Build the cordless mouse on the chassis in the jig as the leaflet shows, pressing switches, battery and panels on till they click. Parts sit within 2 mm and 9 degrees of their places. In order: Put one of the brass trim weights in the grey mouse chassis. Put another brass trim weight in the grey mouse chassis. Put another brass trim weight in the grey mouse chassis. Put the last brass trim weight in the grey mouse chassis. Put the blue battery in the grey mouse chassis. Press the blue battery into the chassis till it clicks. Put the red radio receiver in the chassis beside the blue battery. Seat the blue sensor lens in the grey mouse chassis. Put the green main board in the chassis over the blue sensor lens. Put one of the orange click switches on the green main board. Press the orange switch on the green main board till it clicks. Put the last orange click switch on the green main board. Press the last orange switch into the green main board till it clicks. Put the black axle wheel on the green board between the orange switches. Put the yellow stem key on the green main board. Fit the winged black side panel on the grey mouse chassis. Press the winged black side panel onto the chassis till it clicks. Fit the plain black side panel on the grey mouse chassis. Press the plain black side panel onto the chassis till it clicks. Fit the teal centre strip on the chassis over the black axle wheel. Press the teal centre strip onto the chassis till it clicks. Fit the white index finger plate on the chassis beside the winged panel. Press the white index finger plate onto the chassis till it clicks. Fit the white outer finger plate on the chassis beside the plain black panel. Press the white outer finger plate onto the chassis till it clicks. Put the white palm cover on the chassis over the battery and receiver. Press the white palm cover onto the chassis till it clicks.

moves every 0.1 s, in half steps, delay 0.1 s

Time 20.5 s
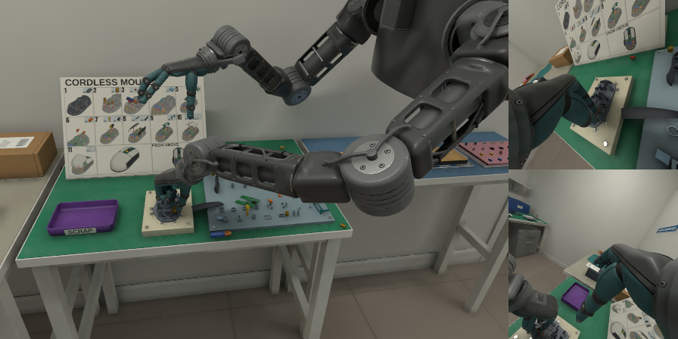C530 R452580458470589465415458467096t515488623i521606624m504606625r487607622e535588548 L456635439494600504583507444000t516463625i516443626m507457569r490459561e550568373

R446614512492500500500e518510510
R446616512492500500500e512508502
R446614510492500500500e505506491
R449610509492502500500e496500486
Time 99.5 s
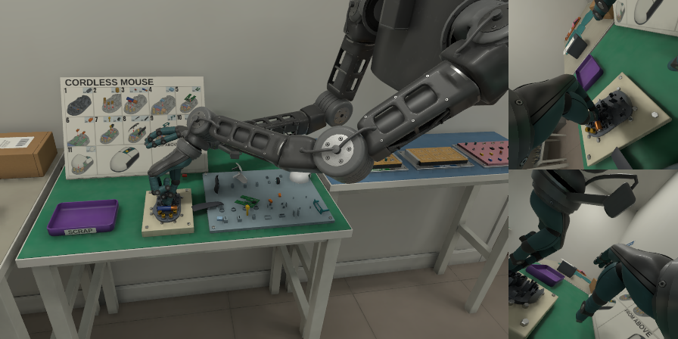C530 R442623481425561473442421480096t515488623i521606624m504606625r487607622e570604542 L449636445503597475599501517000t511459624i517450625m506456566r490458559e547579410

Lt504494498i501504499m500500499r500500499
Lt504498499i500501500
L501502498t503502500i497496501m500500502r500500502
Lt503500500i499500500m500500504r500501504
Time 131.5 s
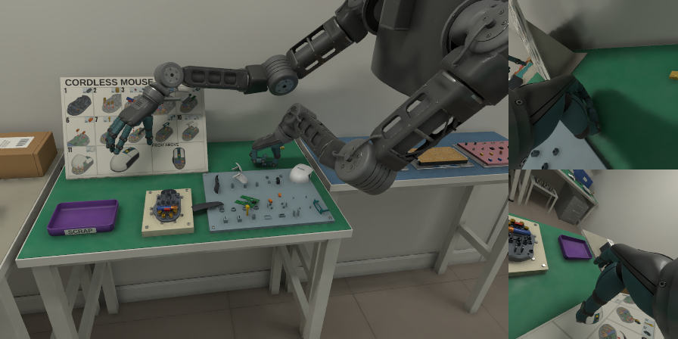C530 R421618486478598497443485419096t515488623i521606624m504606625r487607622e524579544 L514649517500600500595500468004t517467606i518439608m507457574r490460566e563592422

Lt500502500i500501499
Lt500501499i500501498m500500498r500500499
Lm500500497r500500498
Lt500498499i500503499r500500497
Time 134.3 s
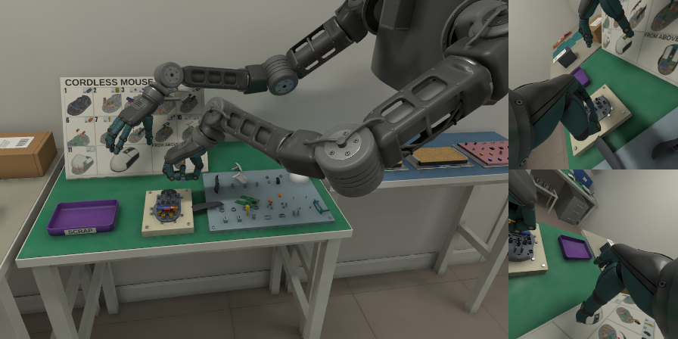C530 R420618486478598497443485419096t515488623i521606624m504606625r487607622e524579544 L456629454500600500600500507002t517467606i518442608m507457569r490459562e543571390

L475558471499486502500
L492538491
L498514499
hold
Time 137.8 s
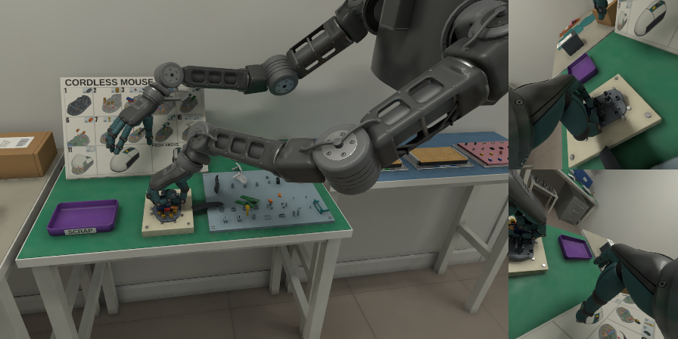C530 R421618486478598497443485419096t515488623i521606624m504606625r487607622e524579544 L450640446501600500599499517006t517469606i518439608m507457569r490459562e544573394

L499466502m500500503r500501503
L499474502t500499500i500499500m500500504
L500488500m500500502r500501503
Lm500500502
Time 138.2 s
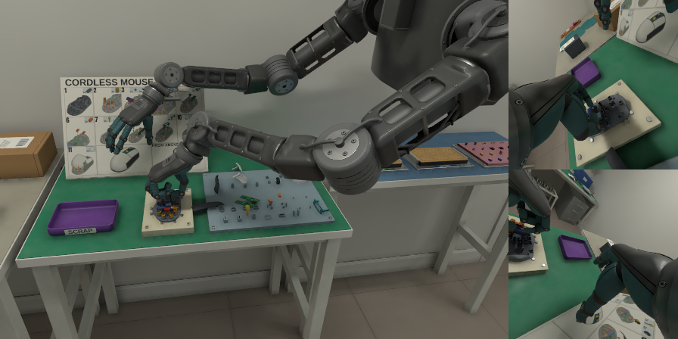C530 R420618486478598497443485419096t515488623i521606624m504606625r487607622e524579544 L450635446501600500599499517006t517468606i518438608m507457572r490460565e543572393

hold
L500500500
L500494500
L500486500
L498478499
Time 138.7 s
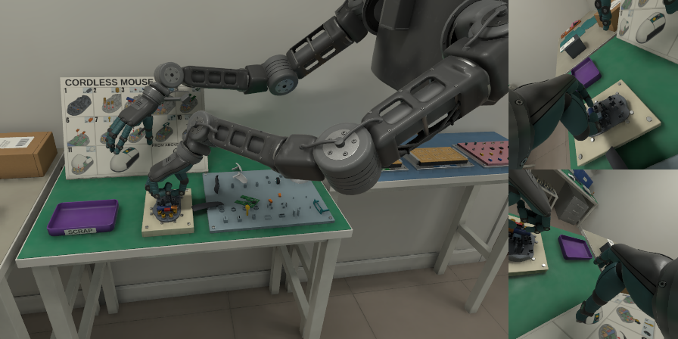C530 R421618486478598497443485419096t515488623i521606624m504606625r487607622e524579544 L450635446501600500599499517005t517468606i518438608m507457574r490460566e543572392

L498474499
L500478500
hold
hold
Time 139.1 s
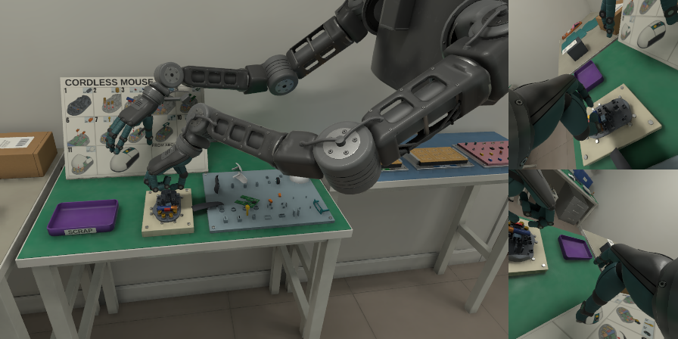C530 R420618486478598497443485419096t515488623i521606624m504606625r487607622e524579544 L450630446501600500599499517005t517468606i518438608m507457574r490460566e543571391

hold
Lt500501501i499499502
Lt501506507i498492510
Lt501521517i497476517
Lt500535517i497467514
Lt498535510i499466505
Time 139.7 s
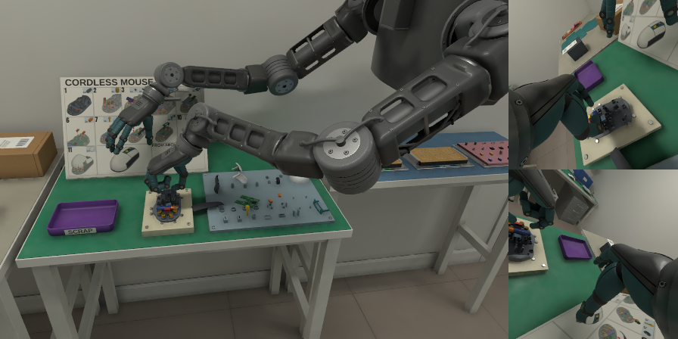C530 R421618486478598497443485419096t515488623i521606624m504606625r487607622e524579544 L450630446501600500599499517017t518474614i516429619m507457574r490460566e543571391

Lt497525501
Lt498512498
hold
hold
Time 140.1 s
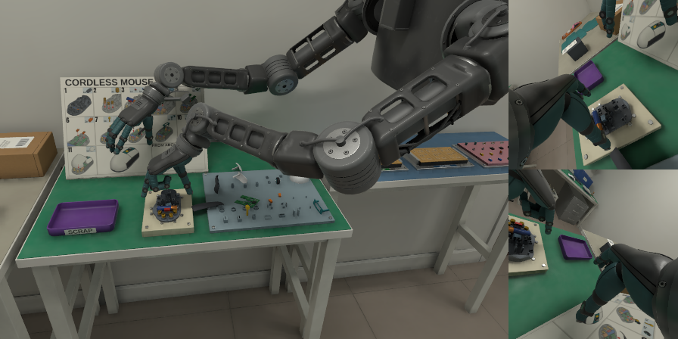C530 R421618486478598497443485419096t515488623i521606624m504606625r487607622e524579544 L450630446501600500599499517068t516509624i515395624m507457574r490460566e543571391

Lt499496501i500504501
hold
Li500506501
Lt500494501i500508501
Lt500495500
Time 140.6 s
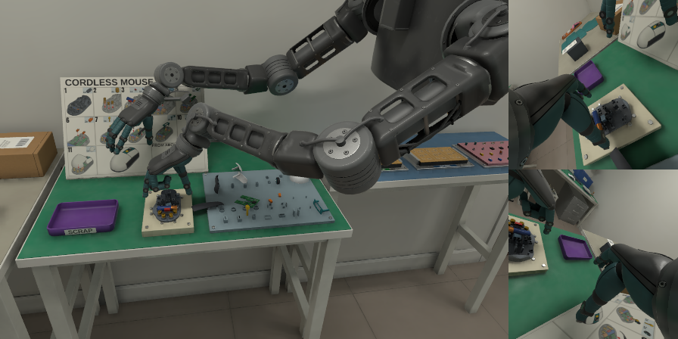C530 R421618486478598497443485419096t515488623i521606624m504606625r487607622e524579544 L450630446501600500599499517065t515508624i515399625m507457574r490460566e543571391

Li500506500
Lt500497500i500504500
Lt500496500i500504500
Lt500496500i500505500
Lt500496500
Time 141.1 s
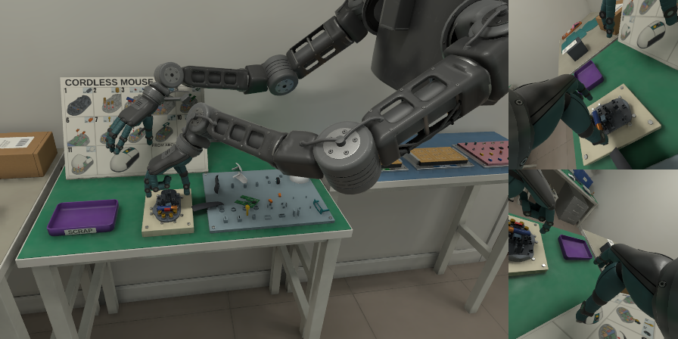C530 R421618486478598497443485419096t515488623i521606624m504606625r487607622e524579544 L450630446501600500599499517054t515501625i515408625m507457574r490460566e543571391

Lt500496500i500504500
Lt500496500i500505500
Lt500496500i500505500
Lt500496500i500505500
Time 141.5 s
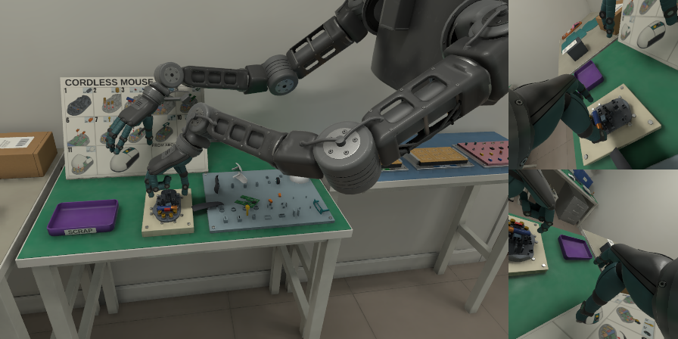C530 R421618486478598497443485419096t515488623i521606624m504606625r487607622e524579544 L450630446501600500599499517045t515496625i515415625m507457574r490460566e543571391

Lt500496500i500505500
Li500505500
Lt500497500i500505500
Lt500497500i500505500
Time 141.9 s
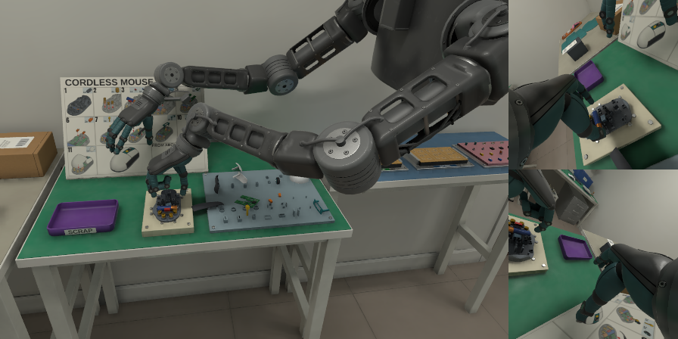C530 R421618486478598497443485419096t515488623i521606624m504606625r487607622e524579544 L450630446501600500599499517038t515492625i515420625m507457574r490460566e543571391

Lt500497500i500505500
Lt500496500i500505500
Lt500496500i500505500
Lt500496500i500505500
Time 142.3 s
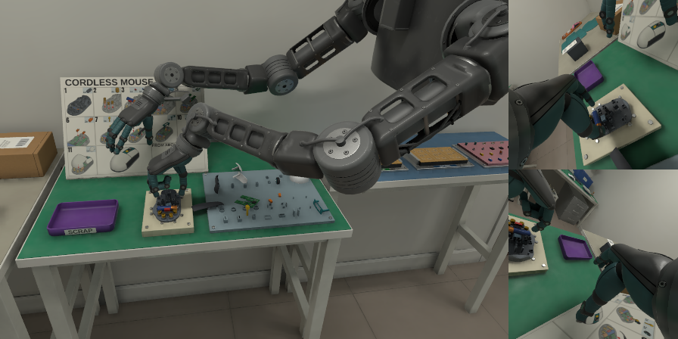C530 R421618486478598497443485419096t515488623i521606624m504606625r487607622e524579544 L450630446501600500599499517031t515488625i515427625m507457574r490460566e543571391

Lt500495500i500505500
Lt500495500i500505500
Lt500495500i500505500
Lt500495500i500506500
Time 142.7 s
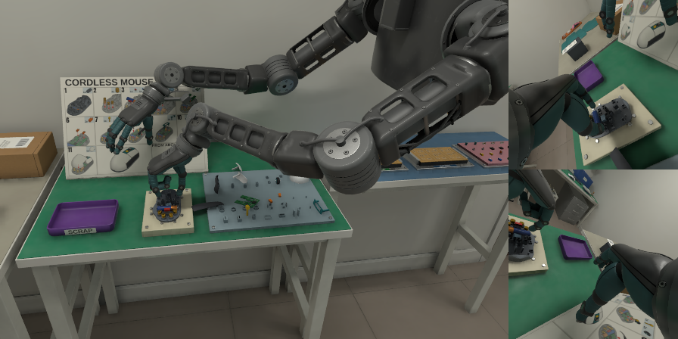C530 R421618486478598497443485419096t515488623i521606624m504606625r487607622e524579544 L450630446501600500599499517024t515483625i515432626m507457574r490460566e543571391

Lt500495500i500506500
Lt500494500i501506500
Lt500494500i501506500
Lt500494500i501506500
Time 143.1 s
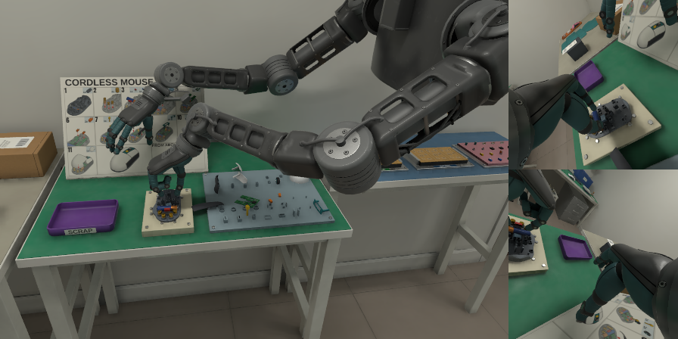C530 R421618486478598497443485419096t515488623i521606624m504606625r487607622e524579544 L450630446501600500599499517014t515477625i515439626m507457574r490460566e543571391

Lt500494500i500506500
Lt500494500i501506500
Lt500494500i501506500
Lt500494499
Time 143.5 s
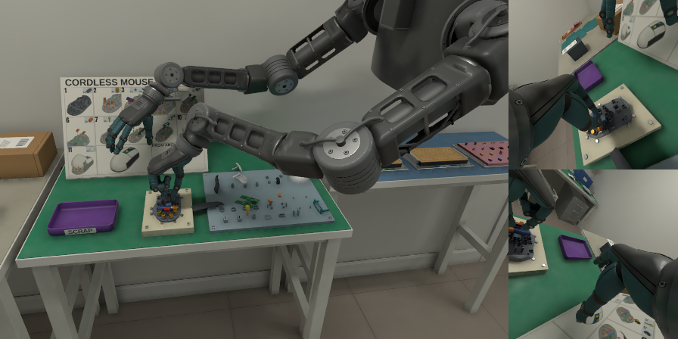C530 R421618486478598497443485419096t515488623i521606624m504606625r487607622e524579544 L450630446501600500599499517004t515470625i516445626m507457574r490460566e543571391

Lt500494499
Lt500494500
hold
Lt500496500
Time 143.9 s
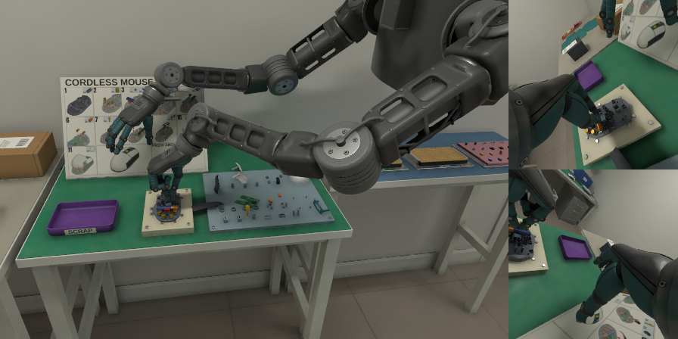C530 R421618486478598497443485419096t515488623i521606624m504606625r487607622e524579544 L450630446501600500599499517000t515464624i517451625m507457574r490460566e543571391

L500502500t500494499
Lt500495498i500503499
L499504502t500495498i500504498m500500498r500500498
L499504502m500500497r500500497
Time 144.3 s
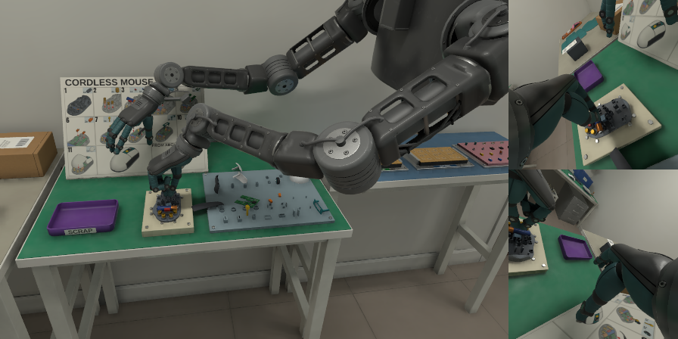C530 R421618486478598497443485419096t515488623i521606624m504606625r487607622e524579544 L450630446501600500599499517000t515461624i517450625m507457574r490460566e543571391

L502506501m500500497
L502506501i500501500m500500498r500499498
L500506500t501494499i500501500
L500504500t500495499
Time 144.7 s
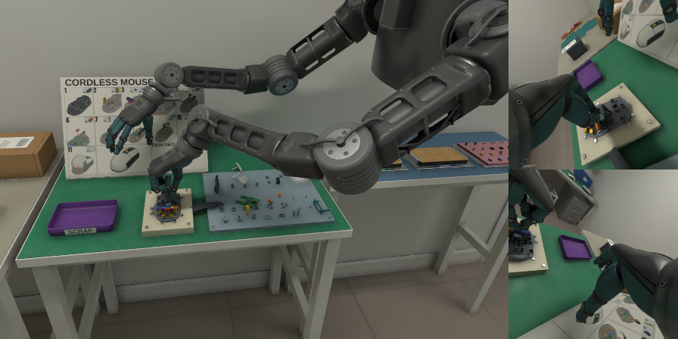C530 R421618486478598497443485419096t515488623i521606624m504606625r487607622e524579544 L450631446501600500599499517000t515463625i517452624m507457571r490460563e543571392

L500504500t501495499m500500499r500500499
L500506500i501503499
L500506500m500500498r500500499
L500506500
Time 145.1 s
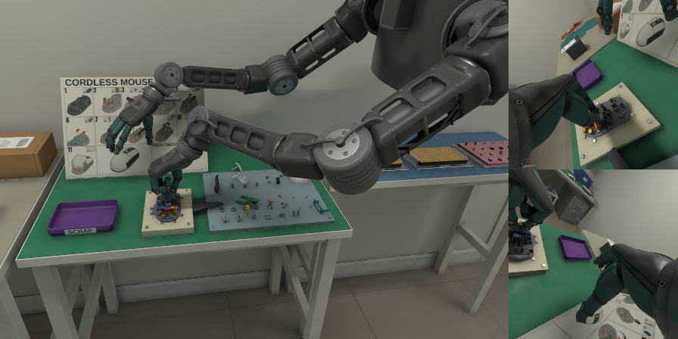C530 R421618486478598497443485419096t515488623i521606624m504606625r487607622e524579544 L450632447501600500599499517000t515461625i517450625m507457570r490459562e543571392

L500504500
L500504500r500500499
L500504500
L500504500
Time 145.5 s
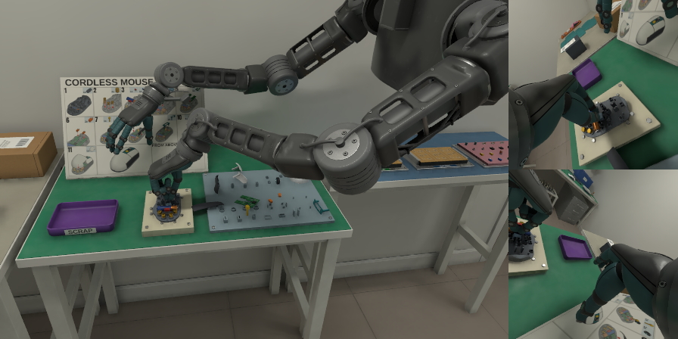C530 R421618486478598497443485419096t515488623i521606624m504606625r487607622e524579544 L450633446501600500599499517000t515461624i517450625m507457568r490459561e543572392

L500504500
L499504502
L500506500i500503499
L500506500
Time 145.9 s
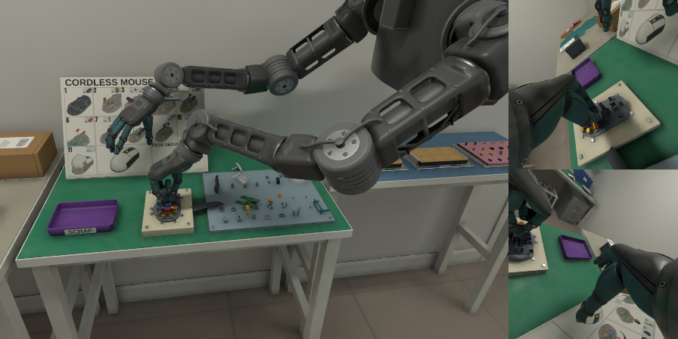C530 R421618486478598497443485419096t515488623i521606624m504606625r487607622e524579544 L450634447501600500599499517000t515461624i517450625m507457568r490459560e543572393

hold
L500504500
hold
hold
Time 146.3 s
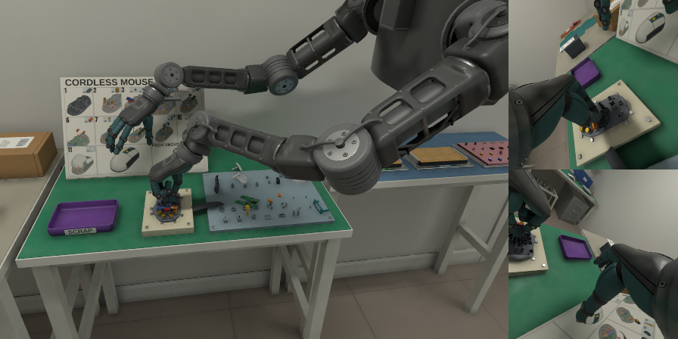C530 R420618486478598497443485419096t515488623i521606624m504606625r487607622e524579544 L450635446501600500599499517000t515461624i517449625m507457568r490459560e543572393

L500502500
Lt500497499
hold
hold
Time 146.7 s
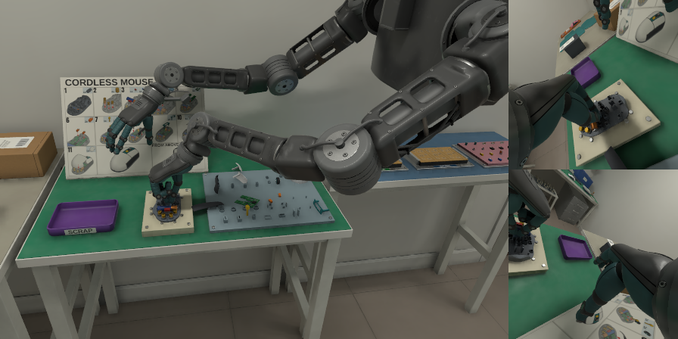C530 R421618486478598497443485419096t515488623i521606624m504606625r487607622e524579544 L450635446501600500599499517000t515461624i517449625m507457568r490459560e544572393

hold
L500504500
L500506500
L500506500
L499504502
L500506500
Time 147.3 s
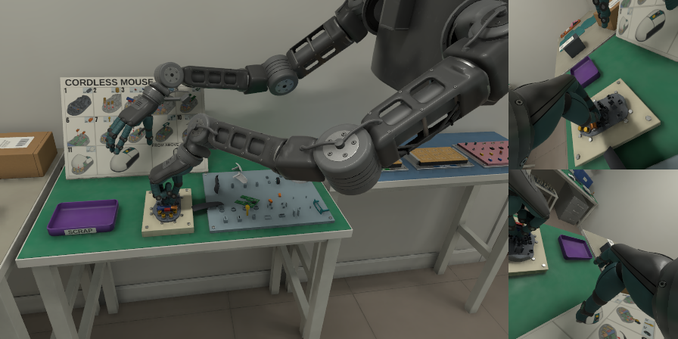C530 R421618486478598497443485419096t515488623i521606624m504606625r487607622e524579544 L450636446501600500599499517000t515461624i517449625m507457568r490459560e544572393

L500506500
L500500500
Lt501497498
Li501502499
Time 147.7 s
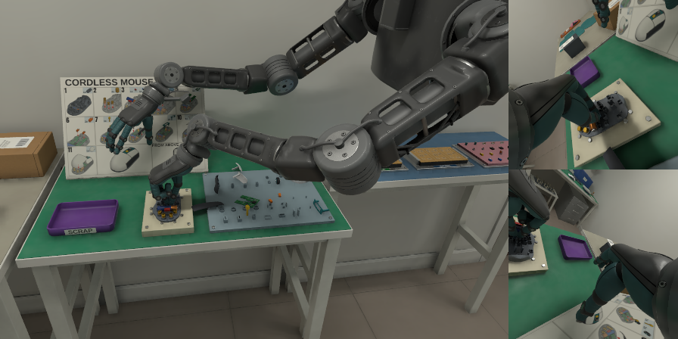C530 R420618486478598497443485419096t515488623i521606624m504606625r487607622e524579544 L450637447501600500599500517000t515461624i517450625m507457568r490459560e544573394

hold
Lt500497499
hold
hold
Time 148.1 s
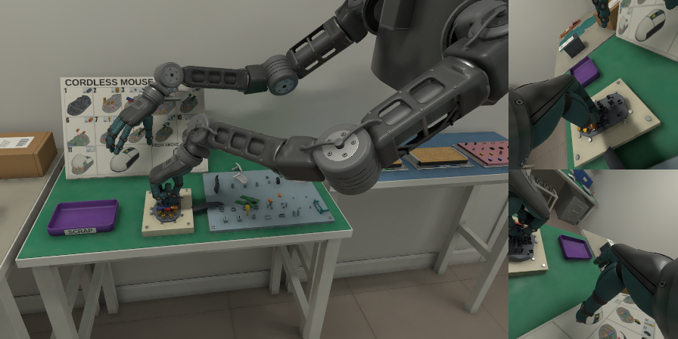C530 R421618486478598497443485419096t515488623i521606624m504606625r487607622e524579544 L450637447501600500599499517000t515461623i518449625m507457568r490459560e544573394

hold
Li500503499
L498502499
hold
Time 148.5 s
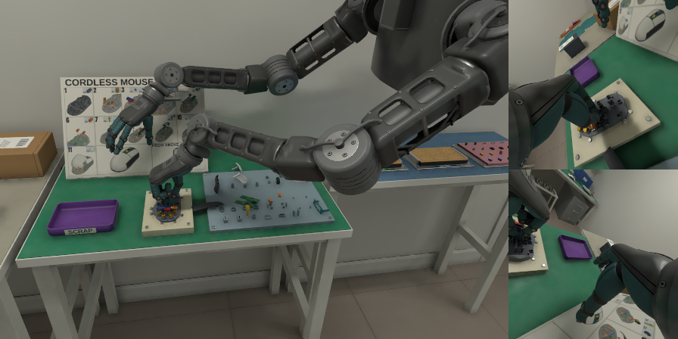C530 R421618486478598497443485419096t515488623i521606624m504606625r487607622e524579544 L450637447501600500599499517000t515461624i517449625m507457568r490459560e544573394

L498502499
L498502499
hold
L498502499
